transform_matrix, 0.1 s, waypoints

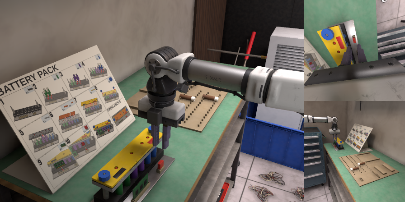R 662 309 102, 0 1 -100, -99 15 0, 18. Base. Camera 445 924 557, 33 -83 -45, -93 -37 0
matrix: -0.146 -0.989 -0.002 0.662 -0.989 0.146 0.009 0.309 -0.008 0.003 -1.000 0.102; gripper: 0.018
base: 0.000 0.000 0.000

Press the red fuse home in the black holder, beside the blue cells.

matrix: -0.137 -0.991 0.008 0.662 -0.991 0.137 0.003 0.309 -0.004 -0.008 -1.000 0.127
